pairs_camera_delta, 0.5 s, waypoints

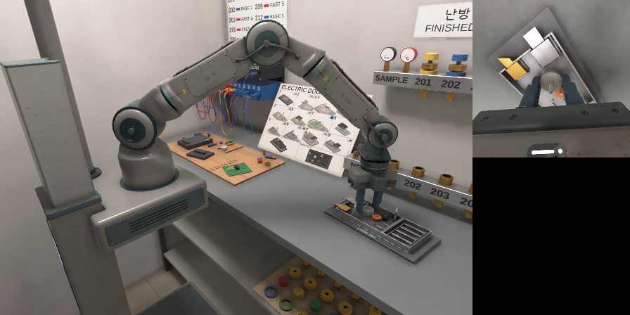R 367 139 827, 5 92 40, 100 -7 4, 34. Base. Camera 511, -5 -92 -40

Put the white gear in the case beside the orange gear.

position x=+1 y=+10 z=+4 grip=+10 | base forward=+0 left=+0 turn_left=+0.0
